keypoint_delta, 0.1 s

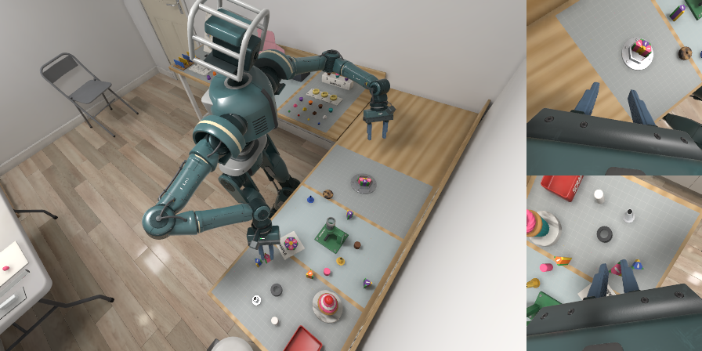R -125 909 313, 0 90 -43, -100 0 0, 23. L 377 869 809, 1 89 -45, -100 0 -3, 52. Base. Camera 1024, -12 79 59, 99 15 0

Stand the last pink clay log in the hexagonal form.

R523500523512500508523500494 L510495515495502505495502499
